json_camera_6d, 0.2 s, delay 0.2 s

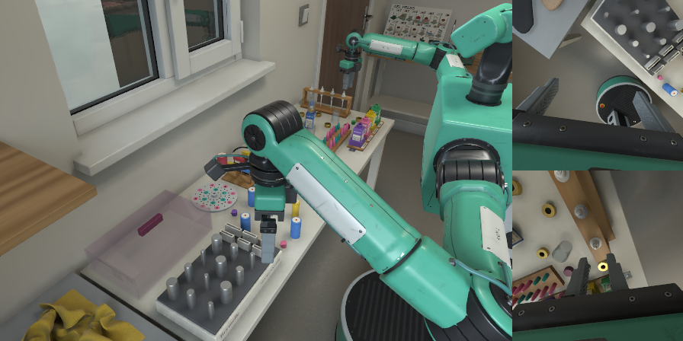R 420 -390 1696, 0 83 56, 73 -38 57, 27. L 21 110 669, -1 83 55, 3 -55 83, 110. Base. Camera 783, 0 -83 -56
{"right": {"position": [0.420, -0.390, 1.696], "rotation": [-0.687, -0.406, 0.603, 0.727, -0.379, 0.573], "gripper": 0.027}, "left": {"position": [0.021, 0.110, 0.669], "rotation": [-0.999, -0.029, 0.019, 0.032, -0.554, 0.832], "gripper": 0.110}, "base": [0.000, 0.000, 0.000]}

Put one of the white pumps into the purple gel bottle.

{"right": {"position": [0.410, -0.395, 1.704], "rotation": [-0.765, -0.362, 0.533, 0.644, -0.423, 0.637], "gripper": 0.027}, "left": {"position": [0.022, 0.110, 0.669], "rotation": [-0.999, -0.029, 0.019, 0.032, -0.555, 0.831], "gripper": 0.110}, "base": [0.000, 0.000, 0.000]}
